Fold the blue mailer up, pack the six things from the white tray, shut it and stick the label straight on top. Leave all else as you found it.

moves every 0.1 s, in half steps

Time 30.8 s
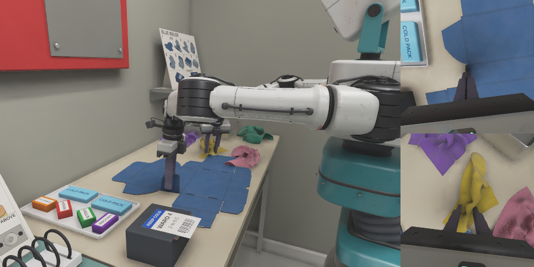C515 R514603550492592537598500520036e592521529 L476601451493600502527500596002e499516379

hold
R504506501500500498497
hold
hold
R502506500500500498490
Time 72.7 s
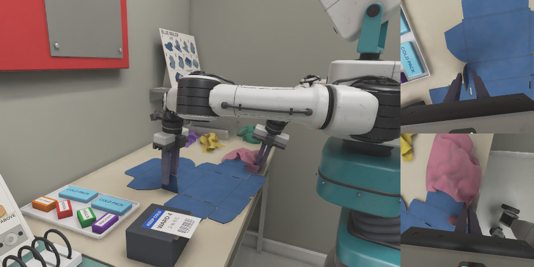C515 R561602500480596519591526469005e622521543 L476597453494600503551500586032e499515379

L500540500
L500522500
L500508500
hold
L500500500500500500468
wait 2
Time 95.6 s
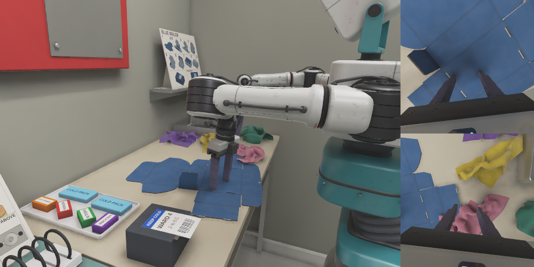C515 R542585551490600500551505586059e623513543 L519604465494600505562500579070e503517393

R431502456493480505500
R442518464494484503500e449506487
R459536474496488501500e463512489
R479548489e484518496
R496544499e498516500
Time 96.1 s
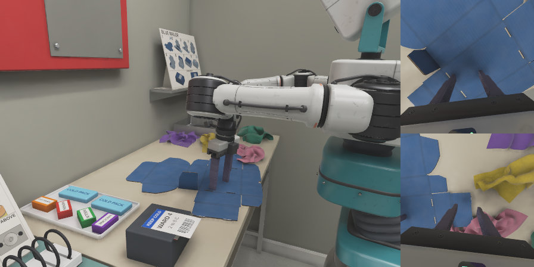C515 R529592542489599494539510592059e611516540 L519604465494600505562500579070e503517393

R499522504
hold
hold
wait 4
R497504504
hold
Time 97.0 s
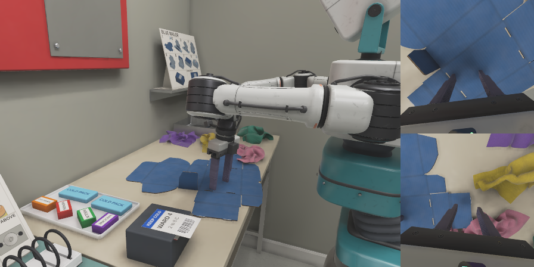C515 R529594543488599495539510592059e611517540 L519604465494600505562500579070e503517393

hold
hold
R498512502
R495524503
R496536499
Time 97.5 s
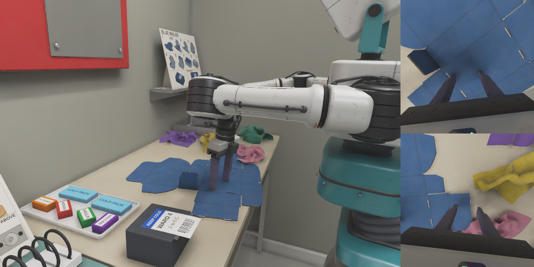C515 R529597543489599494539510592059e611518540 L519604465494600505562500579070e503517393

R497542495
R497538494
R497528494
R497516492
R498506488
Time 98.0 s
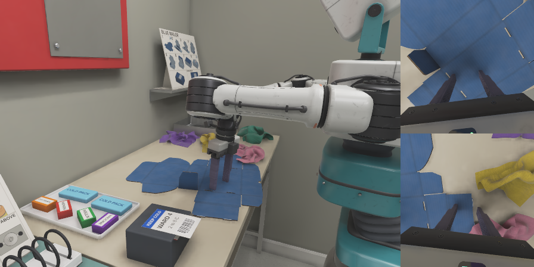C515 R529604541488599495539509592059e610521539 L519604465494600505562500579070e503517393

R496506483
R496504485
R497496490
R497484494
R497474492
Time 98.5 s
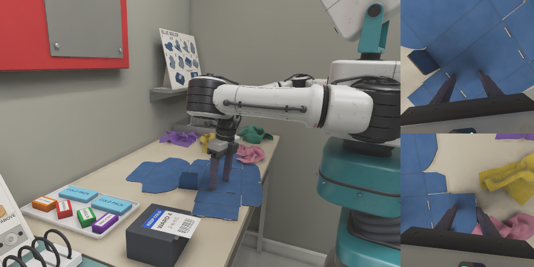C515 R528601538489599495539509592060e610520539 L519604465494600505562500579070e503517393

R496470487
R495466479
R494464471
R492466458
R489470448
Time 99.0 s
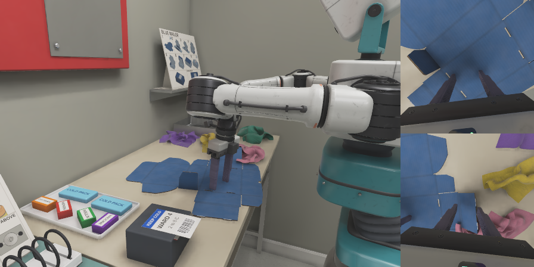C515 R528592534488599496539508592061e610516539 L519604465494600505562500579070e503517393

R488478440
R488486444496500501500
R492494467
R495500489
R498502498
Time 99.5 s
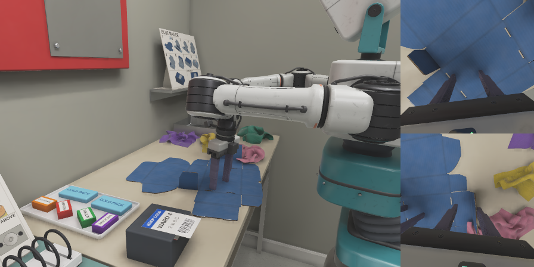C515 R526588524488599495539509592060e608514539 L519604465494600505562500579070e503517393

hold
hold
R493506475
R489510450e479492491
R488518444e479500491
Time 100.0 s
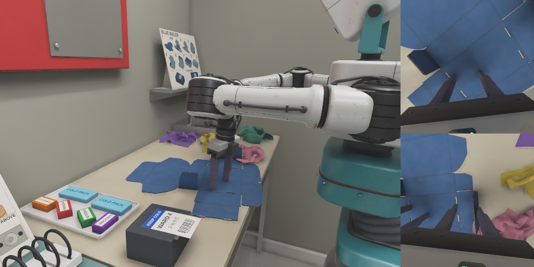C515 R525589516488599495539509592060e606514538 L519604465494600505562500579070e503517393

R488524452e479510491
R491530464e481510491
R494534471 Le501504504
R495532479
R496528485
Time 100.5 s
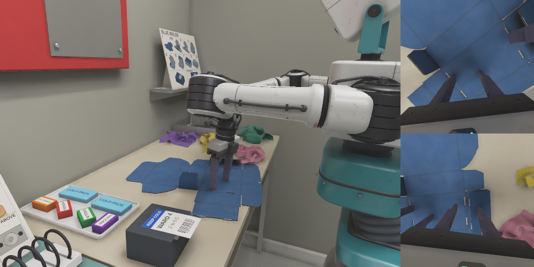C515 R524597508488599495539509592060e602516536 L519604465494600505562500579070e503516393

R497520490
hold
hold
R498504500
hold
hold
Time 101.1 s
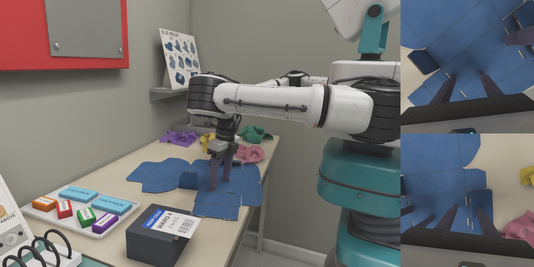C515 R523598507488599495539509592060e601517535 L519604465494600505562500579070e503516393

hold
hold
hold
hold
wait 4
R498510500
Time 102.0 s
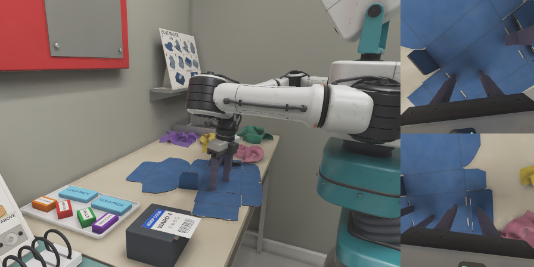C515 R523598507488599495539510592059e601517535 L519604465494600505562500579070e503516393

R496516499
R496514499
hold
hold
R498502502
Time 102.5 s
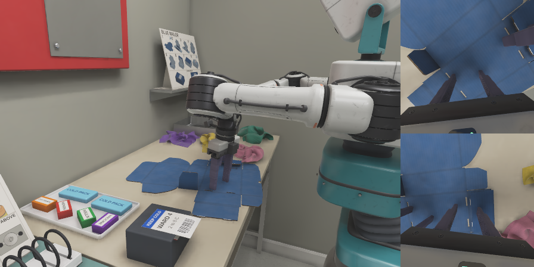C515 R523600507488599495539510592059e601518535 L519604465494600505562500579070e503516393

R497482506
R498460512
R501446522
R504438529
R505432523498504500500
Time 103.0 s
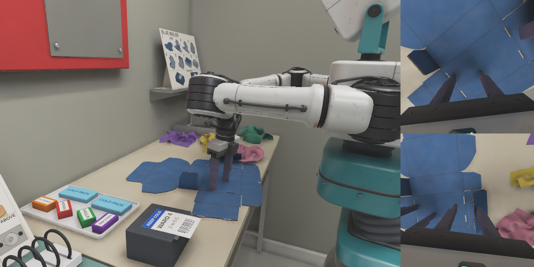C515 R524588511488599494539510592059e604513537 L519604465494600505562500579070e503516393

R511434512500512498500
R535456513501540496500
R562484521501572494500
R575500525501586492500
R575502525501586492500e552488515
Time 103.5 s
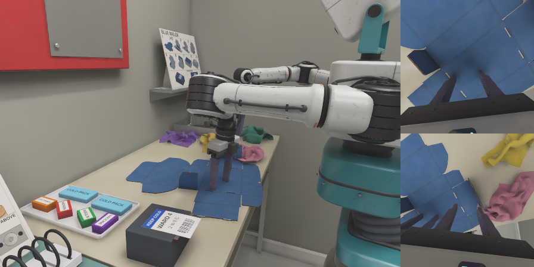C515 R537578516490599501577507563059e614508540 L519604465494600505562500579070e503516393

R575500525501586492500e547484511
R578502523501586490500
R572510520501582492500
R562520519501572494500
R537538511501544494500
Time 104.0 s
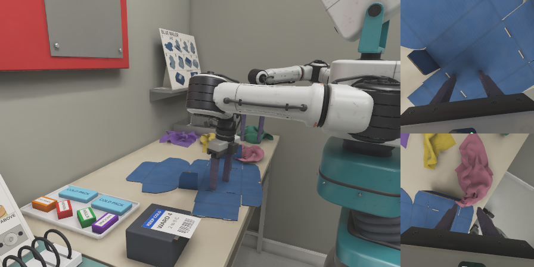C515 R557579522499600507600502491059e628506543 L519604465494600505562500579070e503516393

R513550506501516496500
R500534502
R498512502
hold
hold
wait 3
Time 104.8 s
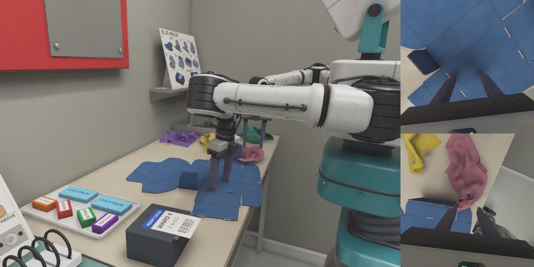C515 R558586522501600507599500484059e628509544 L519604465494600505562500579070e503516393

R506530503500502500494
R514558504500502500493
R512568504
R506562503
R502544502
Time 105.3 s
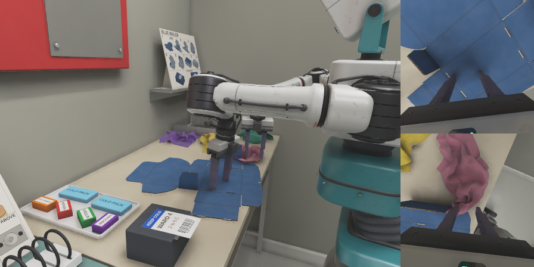C515 R561599523501600507599500483052e629514544 L519604465494600505562500579070e503516393

R498528502e494506499
R498522502e496502499
R498520502500500500486e496502499
R496514501
R494510503498500498490
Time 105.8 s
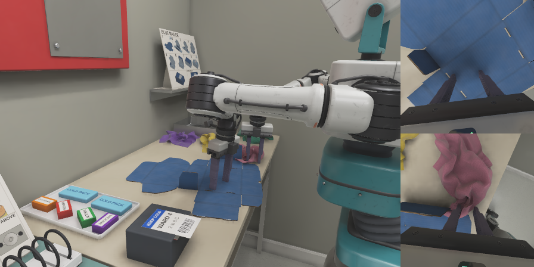C515 R561604523500600508599501483038e628515544 L519604465494600505562500579070e503516393

R490510503498500498490
R494508503500500498490
R498508502500500498490
R506508501498500498491
R510508499498500498491
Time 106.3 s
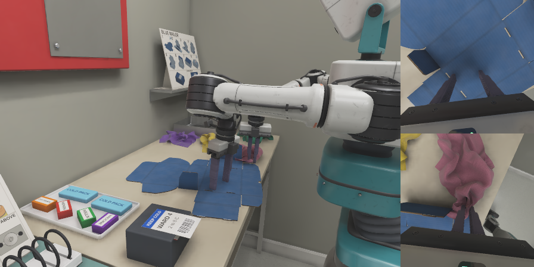C515 R559604523500600507599501483013e627515544 L519604465494600505562500579070e503516393

R512508498500500498493
R514508498500500498493
R514508498499500496494
R512506500499500496494
R512506500499498496494
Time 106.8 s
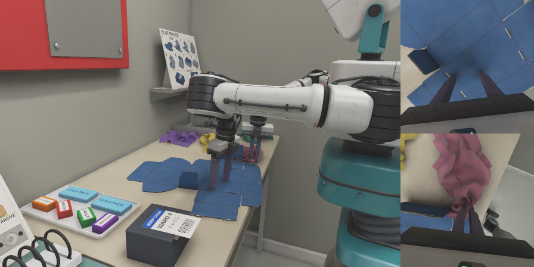C515 R561604523499600507598502483012e629515544 L519604465494600505562500578070e503516393

R512506500
R512502498
R517500496
R521500497
R523500497
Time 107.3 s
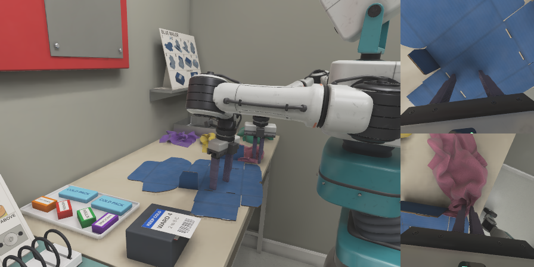C515 R565604522500600507599501484011e631515544 L519604466494600505562500578070e503516393

R523498497
R523498495
R523500495
R514500498
hold
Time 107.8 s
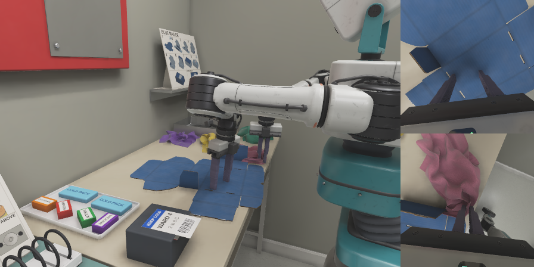C515 R570603522500600507599501484011e636515545 L520604466494600505563500578070e503516393

hold
L496522497500496500500
hold
hold
L496488497
L496454497
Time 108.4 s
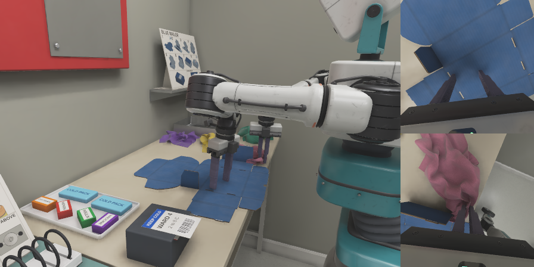C515 R570603522501600507599500484011e636515545 L519601465495600504562500578070e503515393

L500426502
L503420506502498500503
L508432529505494495500
L515446555511488491507
L522462578516482488500
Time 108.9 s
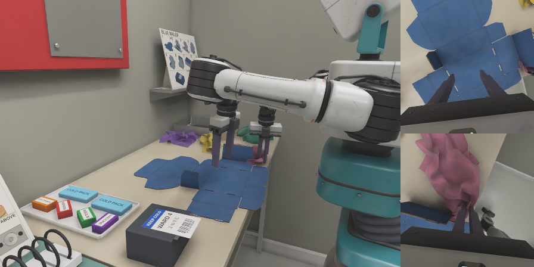C515 R570603522501600507599500484011e636515545 L521583474498599511556492582077e504507393

L526478592518478486504
L527486597518478486500
L527486597520478487505
L527484597522478487500
L525486594522478487503
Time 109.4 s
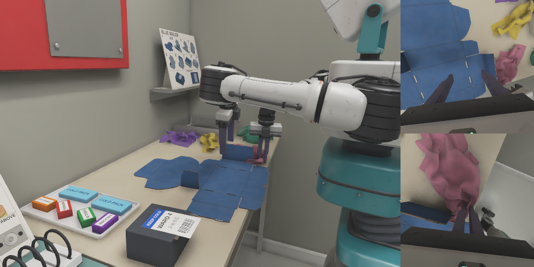C515 R570603522501600507599500484011e636515545 L529578500507596528535471589089e510511406

L524490592520480487500
L521500584518482488500
L516520563511488493500
L509536538506496499500
L504528517
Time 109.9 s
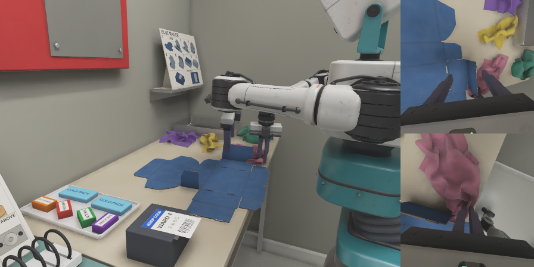C515 R570603522501600507599500484011e636515545 L533582517510592539523460589089e518517416

L499510504502500500500
hold
hold
hold
R500500500505500511500 L516512498500508500500
R500500500509500521500 L533526496500514500500
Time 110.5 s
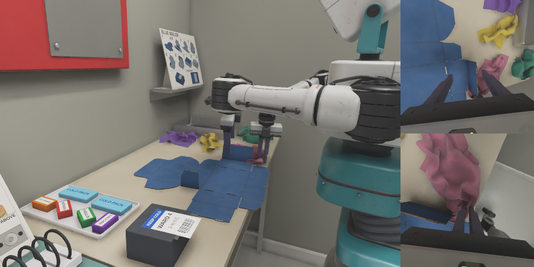C515 R570603522500600507599501484011e638515545 L533583517510591539524459588089e518518416

R500498500508500527500 L530534502
R500498500507500525500 L515536510
R500498498504500515500 L506536515500500500500
L504534515500502500481
L501522508
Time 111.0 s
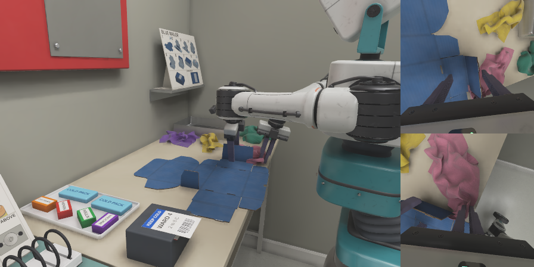C515 R570603521481597513597521484011e648517544 L538593520513591538529459587089e521524420

L500508502502500498461
L500500500504498499500
L500500498504500499460
L498502498504500499478
L498502498506500499477
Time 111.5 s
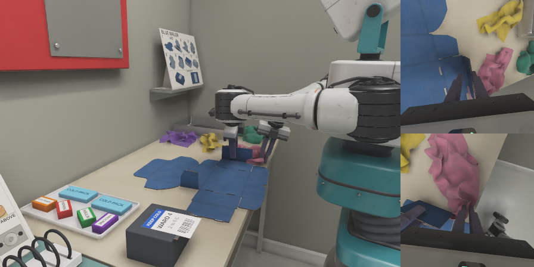C515 R570603521481597513597521484011e648517544 L538594520514590541528456585030e520525418

L500500498506500499500
L498500498506500497490
L498502498506500497500
L500502498506500497500
L500502498506500497500
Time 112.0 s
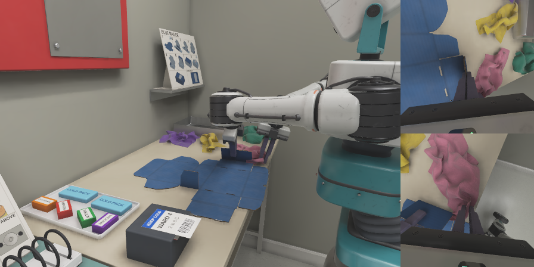C515 R570603521481597513597521484011e648517544 L538594519515587547527450582002e516526414

L500502498506500497500
L498500500506500497500
L500500500506500499500
L500500500
hold
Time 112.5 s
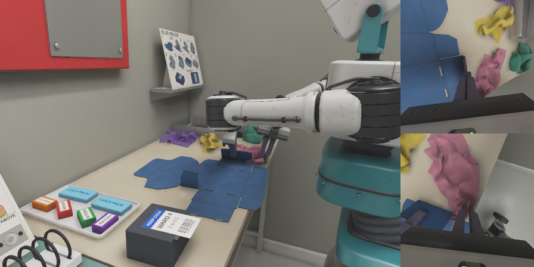C515 R570603521481597513597521484011e648517544 L538595519517584552527446580002e514528411

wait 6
R500498498
hold
hold
hold
L498502498508500497500
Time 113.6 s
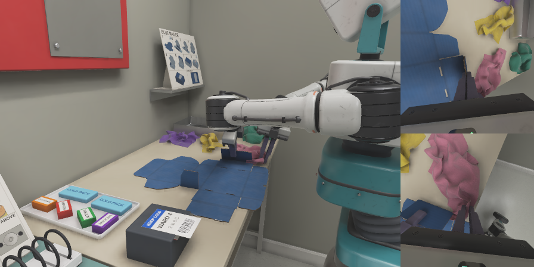C515 R570602521481597513597521484011e648517544 L538595519517584552527446580002e514528411

L499502496515500494500
R500500500 L497504495517500492500
L496504497517500492500
L492504503517500492500
L485504506517500494500
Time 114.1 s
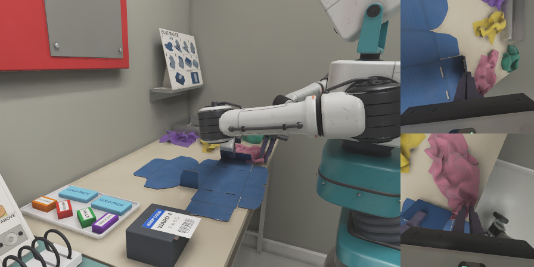C515 R570602521481597513597521484011e648517544 L537595518521575563523434571002e510534402

L483504506517500494500
L483504506517500494500
L483506508519500495500
L483506508517500494500
L479506507515500496500
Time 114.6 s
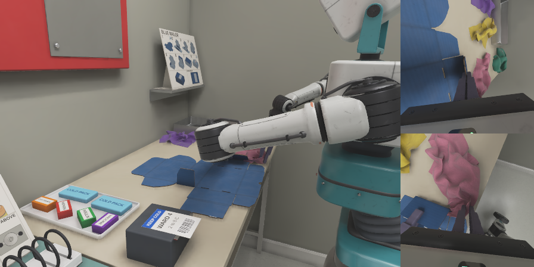C515 R570602521481597513596521484012e648517544 L534596520526560575519420557002e510543396

L477504509512498498500
L474504511
L472504512
L470504514
L466504513
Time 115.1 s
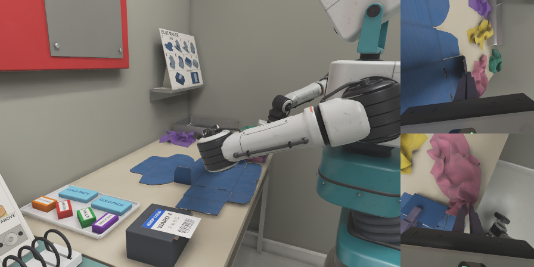C515 R569602522480597514596522484012e647517544 L532596523530555578517417553002e512548396

L462504513
L464502513
hold
hold
hold
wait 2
